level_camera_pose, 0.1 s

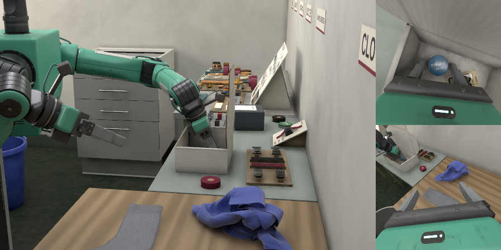R -168 295 957, 77 50 40, 53 -14 -84, 106. L 87 492 1456, 46 89 1, 1 0 -100, 65. Base. Camera 513, 0 27 96, 100 0 0
R458574489577550540553486416106 L522623614546589501501500400065 B500500500

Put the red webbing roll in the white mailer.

R463576496568546558562507422076 L521613614546589500500500400065
